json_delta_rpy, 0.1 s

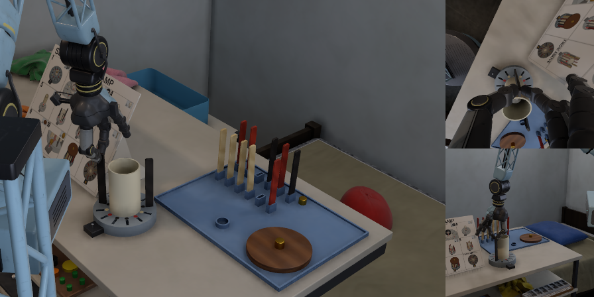R 635 -60 181, 11 -5 -99, 96 -25 12, 0, tips 0 -13 175, 30 99 175, 0 10 177, -30 99 175. Base. Camera -799 -397 1053, 86 2 -51, 5 -100 5

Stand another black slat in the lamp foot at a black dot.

{"arm": {"thumb": {"thumb_x": 0.0, "thumb_y": -5.0, "thumb_z": 1.0}, "middle": {"middle_x": 0.0, "middle_y": 7.1, "middle_z": 2.0}}}
